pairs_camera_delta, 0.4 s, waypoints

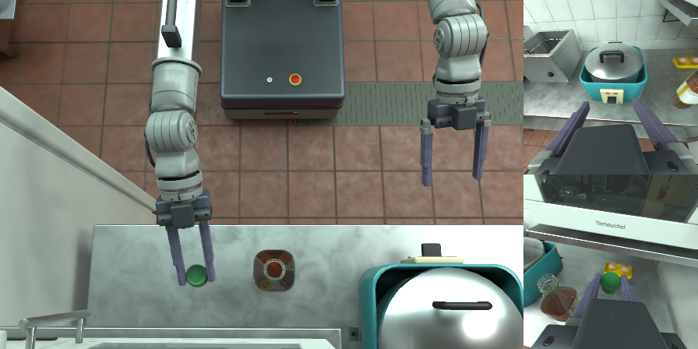R -107 164 768, 12 96 27, -99 13 -2, 35. L 336 1 828, 12 90 41, -99 14 -2, 80. Camera 1082, -2 -23 -97

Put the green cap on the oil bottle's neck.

R: position x=+49 y=+7 z=-4 rotation rx=+2.3 ry=+2.9 rz=-24.0 grip=-35 | L: position x=+0 y=+0 z=+1 rotation rx=-0.1 ry=+0.0 rz=+0.0
